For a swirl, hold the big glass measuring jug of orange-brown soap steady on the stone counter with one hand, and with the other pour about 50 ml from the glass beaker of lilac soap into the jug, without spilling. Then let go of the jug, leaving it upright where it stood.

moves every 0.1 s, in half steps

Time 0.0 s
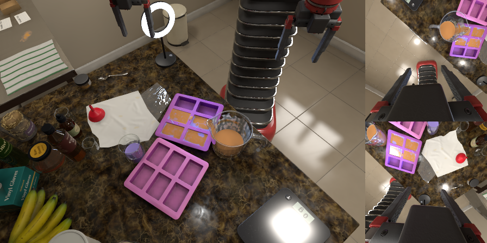C557 R459608401500600500401500517080e505545417 L570608363500600500401500517080e609545392

R502498502 L502498502
R498498496498502502500 L500500496498504502500
R491500489496504506500 L497504488496510506500
R485500477493506510500e503520492 L497508478495518510500e509528487
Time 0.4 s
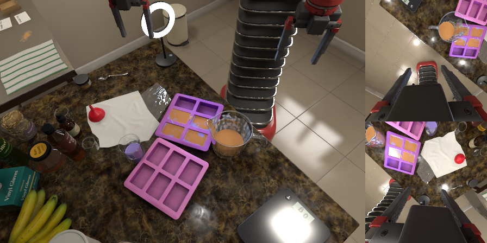C557 R458608400498600499402499518080e505545417 L569608362498600499402498520080e609546392

R482502467491506515500 L494512468493526514500
R477504455489508519500 L492516460491532517500
R474508443487508521500 L491520456491536519500
R472512436483510523500 L491520456489538521500
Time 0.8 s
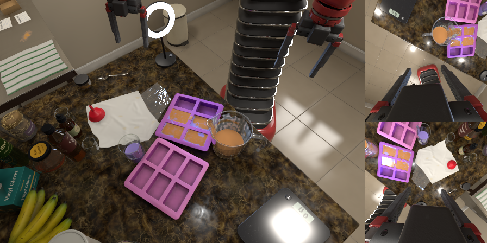C557 R453609391488599493403490523080e506549416 L567611355488599496408491538080e612551390

R472514430480510525500 L487518457487538523500
R471516426478512525500 L485518459487540523500
R475520423476510526500 L488516461485538523500
R479524421473510524500e483624515 L488514461485538523500
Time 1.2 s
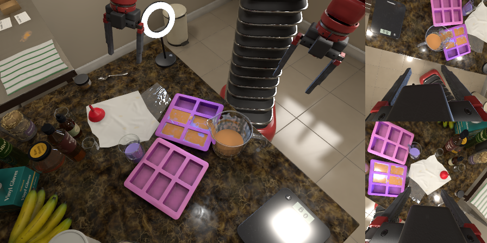C557 R449612379475595483407481531080e509556414 L565615348475597493421483558080e617556387

R487534419473506522500e480630525 L488514465483538523500
R493544416471504520500e482616525 L486514467483538523500
R501548420469504516500e484600525 L488514469483538523500
R503542426467506514500e486588529 L492512470483538521500
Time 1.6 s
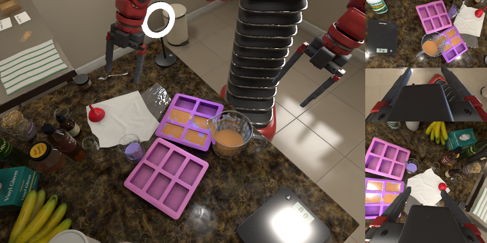C557 R447619365463588469411476538080e505575418 L563617341461592492438480576080e621562385

R508542431467506510500e482586533 L494512470483538523500
R512542437466506508500e482584533 L495514476483538523500
R514540443466506504500e480582533 L497514476481536521500e525540480
R517538451466508502500e482578531 L499514478481536521500e527538482
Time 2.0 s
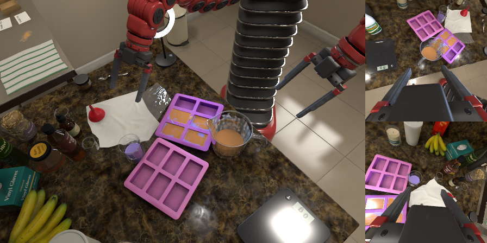C557 R448626354458579456413480546080e503589423 L561620337448585493459482590080e625569382

R517530457464508500500e484574531 L501514480481536521500e523538481
R518528465466508498500e492564529 L507516480479536523500
R518520469468508496500e498554526 L509516481479536521500
R515516477472510496500 L515520483479532519500
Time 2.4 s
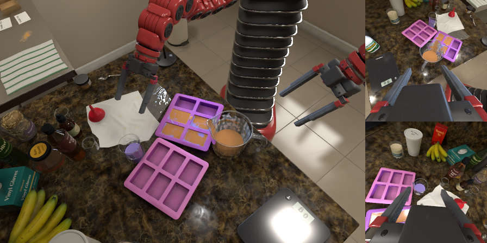C557 R451631348456571445416490553080e501599428 L562623333437578496481489598080e629576379

R513508481474508496500 L515522485479530519500
R509506487480508495500 L519520485481526517500
R508504494484506497500 L519518487485520513500
R506500496488504497500 L515514491489514509500
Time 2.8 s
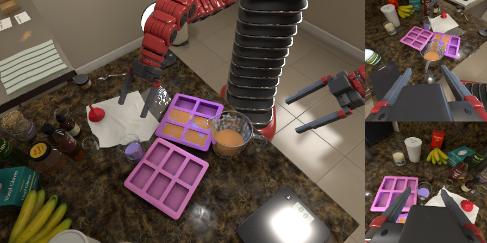C557 R453633345455565439418498558080e501604431 L565627330430572499496498600080e633583377

hold
hold
hold
hold
hold
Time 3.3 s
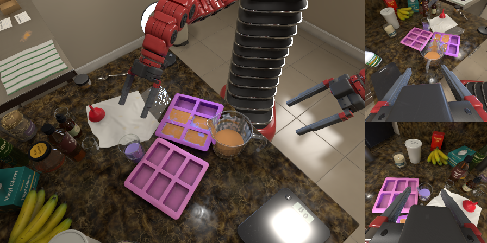C557 R453633345456565438419500558080e501605432 L566628330429571499498500600080e634585376

hold
R502496504 L504496504
L504496506
hold
R502496504
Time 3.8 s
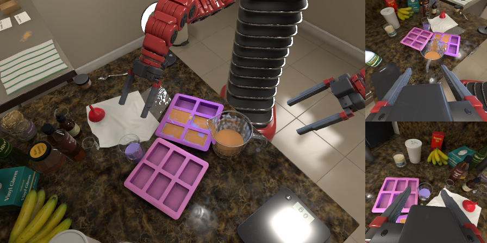C557 R453633346456564438419500558080e501605432 L566627330429571498498500600080e634585377

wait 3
R500502502 L500502504
R500512502e504518494 L500514504e500506494
R502530502e504534496 L500532504e502524494
R502548504e504550496 L502548502e500540494
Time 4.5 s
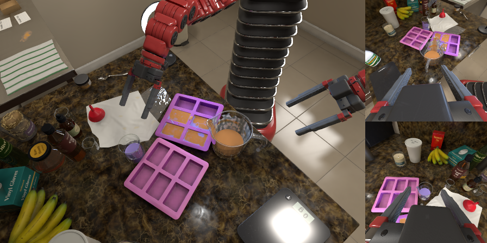C557 R453635346456565438418500558080e501607432 L566630330429571499498500600080e634587377

R500552502e504552498 L502552502500500500500e500546496
R500546502e504546496 L502546502e500542494
R500542502e504546496 L500542502e500540494
R502544504e504550496 L502544502e500544494
